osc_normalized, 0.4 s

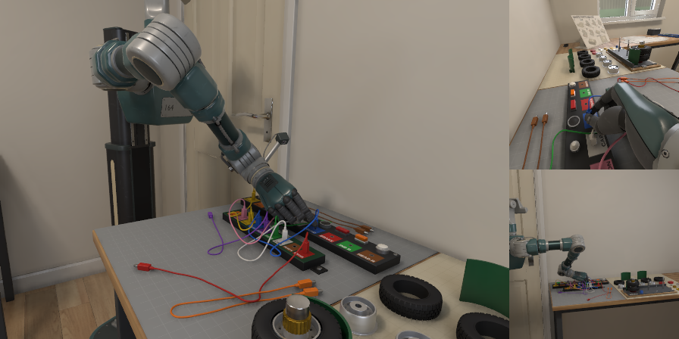R 580 -74 37, 63 29 -72, 57 -81 16, 0, tips 21 43 123, 16 60 127, 6 45 63, -10 43 56, -22 41 51. Base. Camera 810 -708 293, -50 84 -21, 86 52 3

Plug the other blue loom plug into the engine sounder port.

[0.016, 0.000, 0.038, 0.000, 0.000, 0.000, 1.00, 0.000, 0.000, 0.000, 0.000, 0.000, 0.000, 0.000, 0.000, 0.000, 0.000, 0.000, 0.000, 0.000, 0.000, 0.000, 0.000, 0.000, 0.000]
